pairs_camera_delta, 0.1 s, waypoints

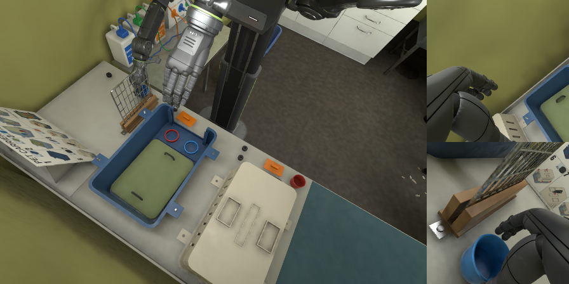R -359 -269 1052, -12 44 89, -27 85 -46, 74, tips 13 -4 104, 20 83 106, 6 82 105, -8 33 56, -18 32 50. L -67 -123 442, -12 44 89, 50 -74 44, 81, tips 13 10 103, 18 -89 104, 3 -90 105, -11 -90 102, -24 -88 86. Base. Camera 903, 12 -44 -89

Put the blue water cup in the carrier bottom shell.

R: position x=-1 y=+3 z=+6 rotation rx=+0.0 ry=-0.1 rz=+0.1 grip=-1 middle middle_x=+0 middle_y=+0 middle_z=+0 ring ring_x=-1 ring_y=+0 ring_z=-1 little little_x=+0 little_y=+0 little_z=+0 | L: position x=+1 y=+0 z=+0 rotation rx=+0.0 ry=-0.1 rz=+0.0 | base forward=+0 left=+0 turn_left=-0.1
